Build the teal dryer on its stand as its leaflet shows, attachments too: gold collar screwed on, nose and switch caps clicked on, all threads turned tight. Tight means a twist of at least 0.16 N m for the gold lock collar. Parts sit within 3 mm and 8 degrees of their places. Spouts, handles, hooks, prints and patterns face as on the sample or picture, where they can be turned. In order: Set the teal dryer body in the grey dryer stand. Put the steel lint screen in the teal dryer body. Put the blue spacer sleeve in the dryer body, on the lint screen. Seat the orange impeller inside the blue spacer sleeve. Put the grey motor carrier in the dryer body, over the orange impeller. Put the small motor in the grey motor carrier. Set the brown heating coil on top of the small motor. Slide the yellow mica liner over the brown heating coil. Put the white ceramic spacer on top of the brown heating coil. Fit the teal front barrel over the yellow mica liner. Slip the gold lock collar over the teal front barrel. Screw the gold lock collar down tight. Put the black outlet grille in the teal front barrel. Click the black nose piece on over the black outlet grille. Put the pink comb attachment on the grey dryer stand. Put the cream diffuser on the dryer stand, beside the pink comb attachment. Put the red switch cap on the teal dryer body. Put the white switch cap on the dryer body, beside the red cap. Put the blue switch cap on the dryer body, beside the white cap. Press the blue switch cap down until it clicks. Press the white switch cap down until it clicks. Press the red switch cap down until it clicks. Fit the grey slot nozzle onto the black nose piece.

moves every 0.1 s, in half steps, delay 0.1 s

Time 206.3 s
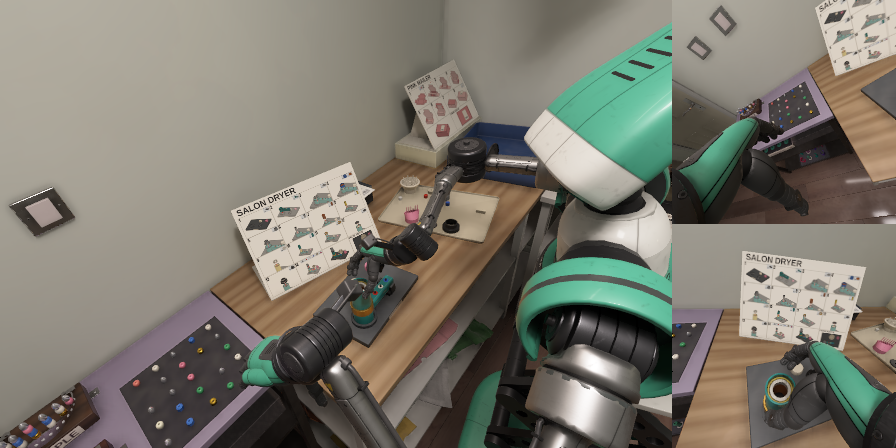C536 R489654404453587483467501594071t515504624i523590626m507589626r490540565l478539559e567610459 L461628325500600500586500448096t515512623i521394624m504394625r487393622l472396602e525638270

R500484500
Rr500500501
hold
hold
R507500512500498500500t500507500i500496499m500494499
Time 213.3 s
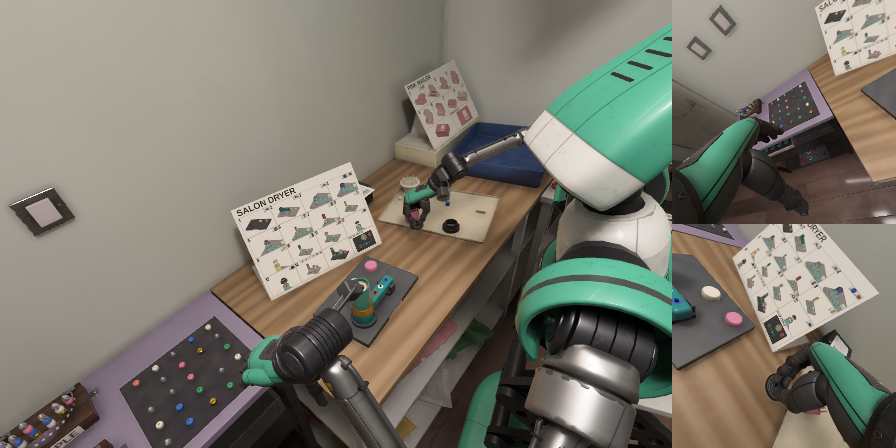C536 R535669473500600500407500536003t515536624i524553625m507555626r490541560l479540554e640609487 L461628325500600500586500448096t515512623i521394624m504394625r487393622l472396602e525638270

R444466415500506500500e407488506
R444468415499506502500e401486498
R442468414500506500500e398486491
R442464414500506500500e395482480
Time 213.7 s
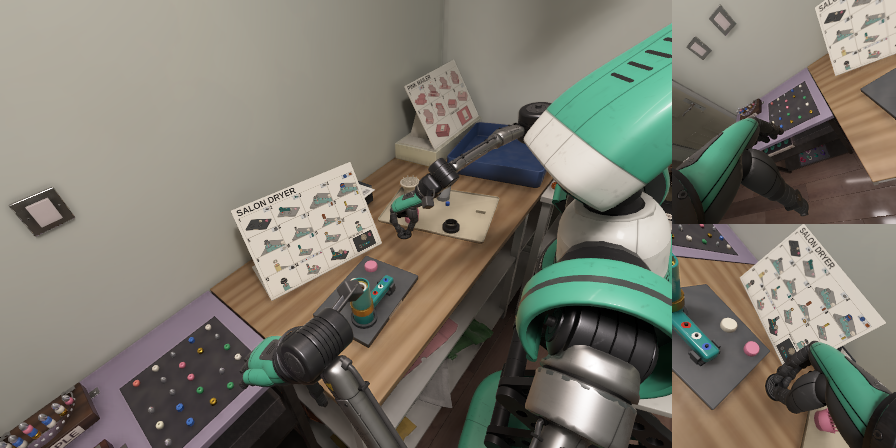C536 R523662455499600500408499540003t515536624i524553625m507555626r490541560l479540554e620607488 L461628325500600500586500448096t515512623i521394624m504394625r487393622l472396602e524639270

R444468413500506500500e396482471
R444468413499506502500e399482462
R444468415500508500500e401484454
R441466416500508500500e407480448
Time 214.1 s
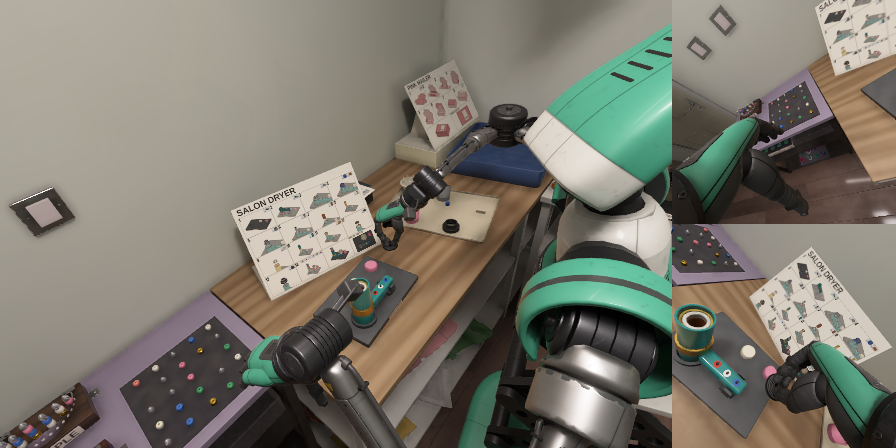C536 R508654434499600500411499545003t515536624i524553625m507555626r490541560l479540554e592602480 L461628325500600500586500448096t515512623i521394624m504394625r487393622l472396602e525638270

R442472414499506502500e410484438
R444474413499506502500e419484435
R446482415500506500500
R450490423500506500500
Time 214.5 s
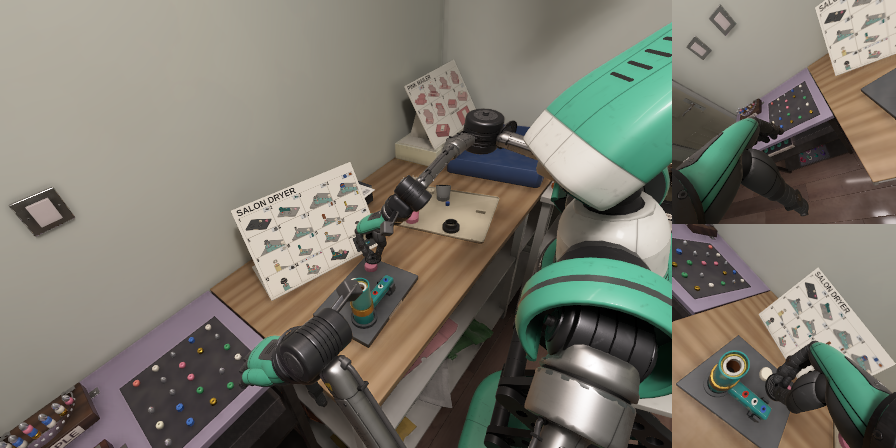C536 R497648417499600500413499549003t515536624i524553625m507555626r490541560l479540554e577599469 L461628325500600500586500448096t515512623i521394624m504394625r487393622l472396602e525638270

R461508441
R476522462
R489528482
R497526495
